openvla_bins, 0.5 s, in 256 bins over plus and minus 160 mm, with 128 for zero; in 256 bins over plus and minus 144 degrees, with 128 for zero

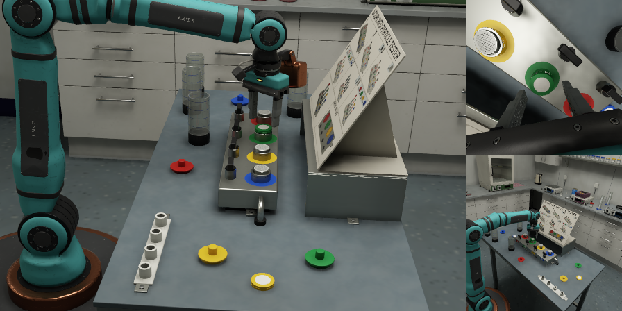R 78 -95 1649, -2 90 44, -75 -31 58, 62. Base. Camera 753, 2 -90 -44

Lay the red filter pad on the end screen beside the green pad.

137 78 197 127 129 130 143 128 128 128
